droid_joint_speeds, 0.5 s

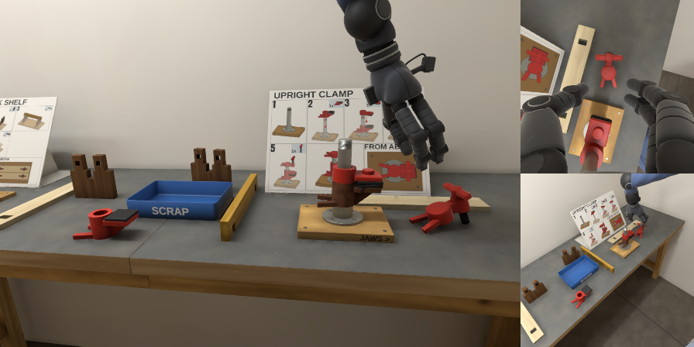R joints 110 24 -125 85 -77 -2 -62, 927 -281 160, 21 -36 -91, -87 -50 0, 62, tips 0 -43 176, 15 41 178, -15 41 178. Torso joints 748. Base. Camera 241 -303 311, 85 45 -29, 46 -89 -3

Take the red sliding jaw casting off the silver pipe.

[0.17, 0.01, 0.08, -0.04, 0.11, 0.67, 0.55, 0.59, 0.000, 0.000, 0.000, 0.000, 0.000, 0.000, 0.000, 0.000, 0.000, -0.001, 0.000, 0.000, 0.002]
